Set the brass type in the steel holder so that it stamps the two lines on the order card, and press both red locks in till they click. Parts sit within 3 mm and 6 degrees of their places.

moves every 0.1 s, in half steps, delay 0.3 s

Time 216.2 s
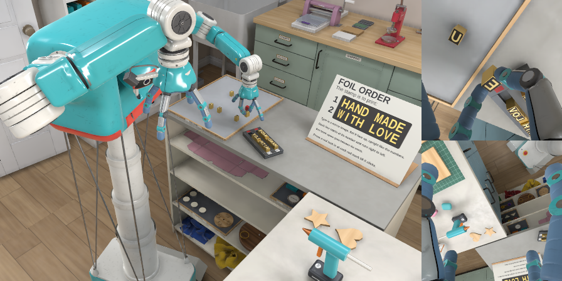C537 R489616425500600501536500593126t500427623i572500623m500572623r428500623e430588390 L546726597500600500581500559014t500513624i590500613m500485624r410500613e497655651

L508516459499514499500
L503516477500508500500
L500510489
L500504497
hold
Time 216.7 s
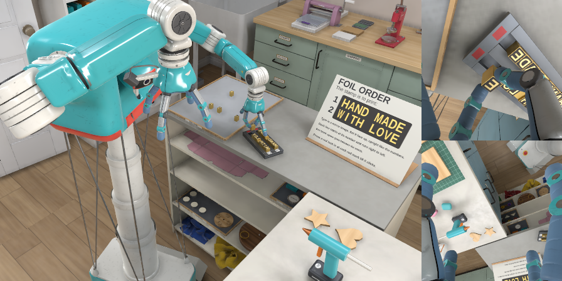C537 R489616425500600501536500593126t500427623i572500623m500572623r428500623e430588390 L550730580500600500590500545014t500513624i589500614m500485624r411500614e507663638

hold
hold
L497498500
L497500497
L499504499
L499508501
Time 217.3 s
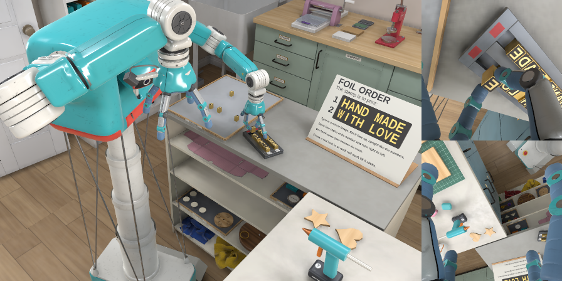C537 R489616425500600501536499593126t500427623i572500623m500572623r428500623e430588390 L551731579500600500590500544014t500513624i589500614m500486624r411500614e507664636

L499512501
L499514499
L499514499
L497512500
L497508500
